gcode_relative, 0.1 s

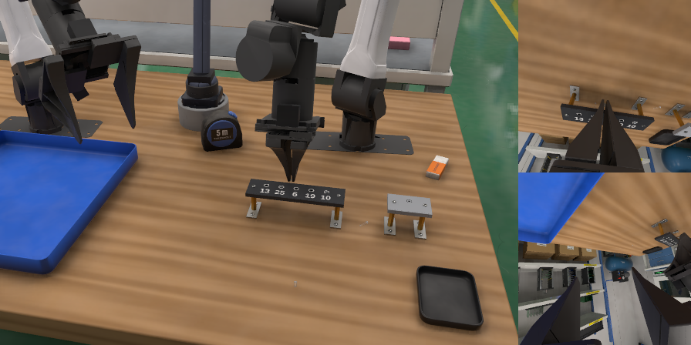R 297 -72 137, 58 54 -61, -70 72 -3, 75. L 252 189 49, 34 -1 -94, 9 100 2, 4. Camera 892 211 469, -83 -9 -55, -11 99 0

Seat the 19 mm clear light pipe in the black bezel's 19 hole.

T2 G91 G1 X1.1 Y-0.8 Z5.2 A0.0 B0.0 C0.0 S3.0
